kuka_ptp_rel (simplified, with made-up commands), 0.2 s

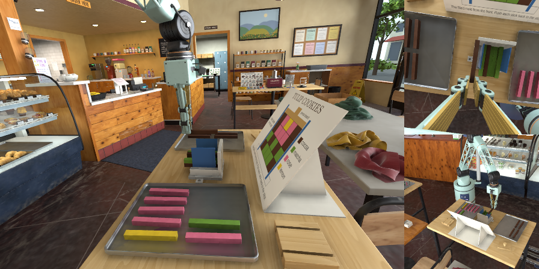R joints -25 32 100 0 47 59, 730 324 147, 2 1 -100, -56 -83 -2, 12. Torso joints 58. Base. Camera 489 -356 367, 38 86 -33, 90 -42 -5

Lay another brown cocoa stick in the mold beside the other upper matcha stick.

PTP_REL {A1 1.24, A2 -2.82, A3 5.63, A4 0.00, A5 -2.78, A6 -1.24}
GRIP(10.3)
